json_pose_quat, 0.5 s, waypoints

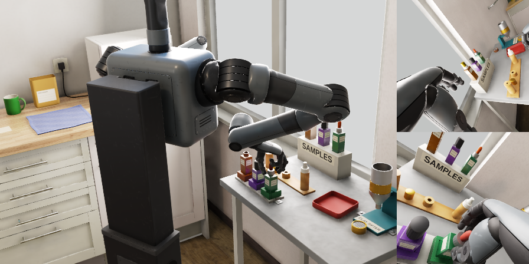R 411 -158 113, 3 -1 -100, 72 -69 4, 34, tips 17 21 124, 26 72 125, 6 71 125, -13 41 64. L 683 171 286, 8 -26 -96, -27 92 -27, 96, tips 17 13 122, 29 -106 123, 6 -107 125, -18 -107 121. Camera -948 -857 898, 74 55 -38, 58 -82 -6
{"right": {"position": [0.411, -0.158, 0.113], "rotation": [0.013, 0.920, 0.391, 0.013], "gripper": 0.034, "thumb": [0.017, 0.021, 0.124], "index": [0.026, 0.072, 0.125], "middle": [0.006, 0.071, 0.125], "ring": [-0.013, 0.041, 0.064]}, "left": {"position": [0.683, 0.171, 0.286], "rotation": [0.021, -0.141, 0.981, -0.135], "gripper": 0.096, "thumb": [0.017, 0.013, 0.122], "index": [0.029, -0.106, 0.123], "middle": [0.006, -0.107, 0.125], "ring": [-0.018, -0.107, 0.121]}}

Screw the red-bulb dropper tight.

{"right": {"position": [0.412, -0.156, 0.114], "rotation": [0.005, 0.598, 0.801, 0.019], "gripper": 0.033, "thumb": [0.017, 0.022, 0.124], "index": [0.026, 0.071, 0.125], "ring": [-0.013, 0.040, 0.067]}, "left": {"position": [0.683, 0.171, 0.285]}}
